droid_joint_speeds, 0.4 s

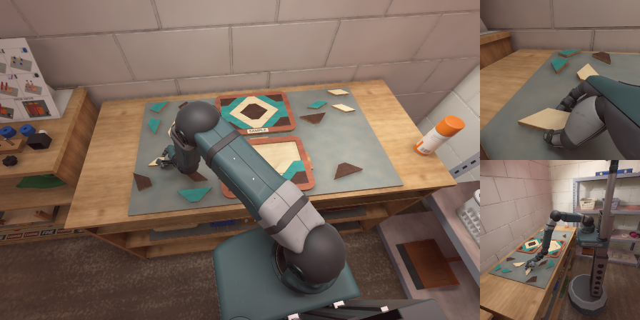R joints -32 67 95 -36 58, 595 377 27, 11 67 -74, 98 -18 -2, 20, tips 15 23 124, 15 72 125, 6 43 63. Torso joints 763. Base. Head -13 57. Camera 8 158 855, 53 -12 -84, -22 -98 0

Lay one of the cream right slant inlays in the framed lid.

[0.02, -0.39, 0.31, 0.08, 0.03, 0.94, 0.002, -0.012, 0.002, -0.003, 0.011, 0.003, 0.000, 0.004, 0.002, 0.000, 0.000, 0.000, 0.000, 0.00, 0.00]
